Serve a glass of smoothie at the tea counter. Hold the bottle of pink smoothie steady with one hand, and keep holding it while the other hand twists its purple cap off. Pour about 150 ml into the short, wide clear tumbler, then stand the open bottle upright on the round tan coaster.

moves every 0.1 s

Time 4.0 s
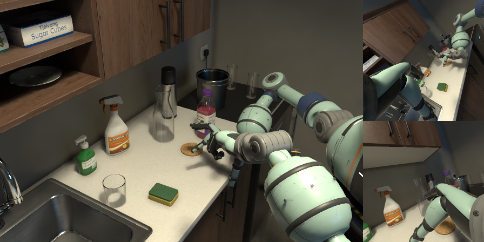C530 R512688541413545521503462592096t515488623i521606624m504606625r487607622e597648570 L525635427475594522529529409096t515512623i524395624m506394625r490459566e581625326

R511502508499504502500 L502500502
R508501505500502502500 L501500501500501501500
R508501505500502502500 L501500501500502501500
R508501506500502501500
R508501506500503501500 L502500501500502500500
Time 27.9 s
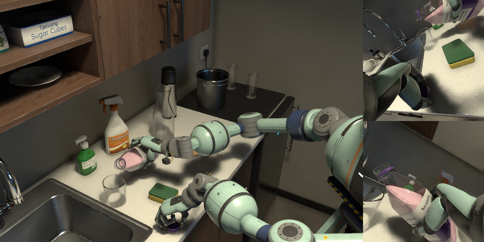C530 R458700524447583519435446553065t516505624i520584625m503585626r487585622e572679548 L493721459501600500599499488031t515479624i523435625m506431625r489457556e565660385

hold
L503498499
hold
hold
hold
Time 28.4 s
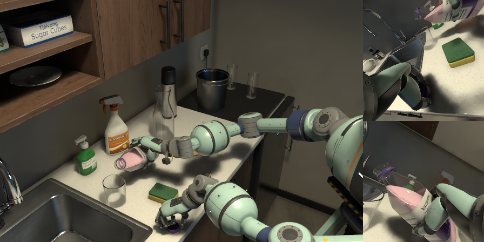C530 R458700524447583519435446553065t516505624i520584625m503585626r487585622e572679548 L493722458500600500599500488031t515479624i523435625m506431625r489457556e565661385

hold
R504495500 L503497499
hold
hold
hold
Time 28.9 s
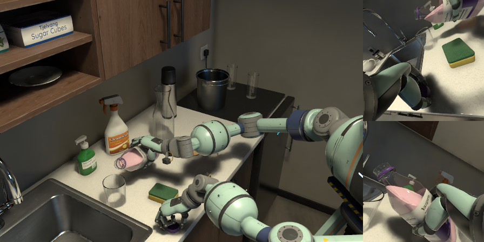C530 R458700524447583519435446553065t516505624i520584625m503585626r487585622e572678548 L493721458500600500599500488031t515479624i523435625m506431625r489457556e565661385

hold
hold
hold
hold
hold
